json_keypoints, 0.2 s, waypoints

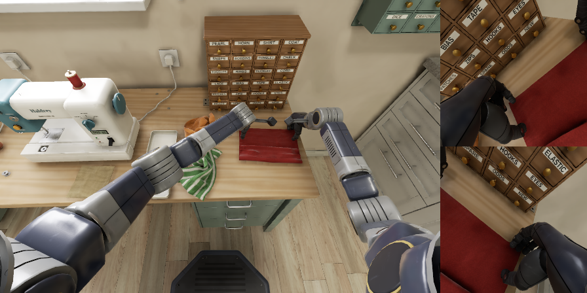R 632 -310 251, -2 0 -100, 100 5 -2, 43, tips 15 19 124, 21 76 125, 4 77 125, -12 77 122, -28 80 109. L 640 -100 250, 0 0 -100, -99 14 0, 26, tips 15 -18 124, 15 -75 125, 6 -43 74, -10 -40 66, -21 -40 59. Base. Head 0 55. Camera 107 -2 904, 57 0 -82, 0 -100 0
{"right": {"points": [633.8, -310.5, 370.9, 600.4, -311.5, 251.5, 663.0, -308.6, 250.4], "thumb": [15.4, 19.0, 124.3], "index": [20.9, 76.5, 125.4], "middle": [3.9, 76.9, 125.5], "ring": [-12.5, 77.4, 122.0], "little": [-27.8, 79.7, 109.2]}, "left": {"points": [640.4, -100.2, 370.5, 617.4, -97.1, 250.5, 662.6, -103.5, 250.4], "thumb": [15.1, -18.2, 124.5], "index": [15.0, -74.7, 125.3], "middle": [6.2, -43.2, 74.1], "ring": [-9.6, -39.9, 65.9], "little": [-20.9, -39.5, 59.3]}, "base": [0.0, 0.0, 0.000], "head": [0.001, 0.961]}

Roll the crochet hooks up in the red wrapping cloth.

{"right": {"points": [633.8, -311.3, 366.7, 599.7, -312.3, 247.3, 663.6, -309.5, 246.2], "thumb": [15.3, 17.0, 124.1], "index": [21.0, 76.1, 125.3], "middle": [3.9, 76.6, 125.5], "ring": [-12.5, 77.1, 122.0], "little": [-27.7, 80.1, 109.2]}, "left": {"points": [643.5, -100.1, 366.9, 618.0, -97.2, 247.3, 665.6, -103.9, 246.6], "thumb": [15.1, -16.8, 124.0], "index": [14.9, -76.1, 125.3], "middle": [6.2, -43.3, 74.4], "little": [-20.7, -39.5, 59.4]}, "base": [-0.1, 0.0, 0.000]}
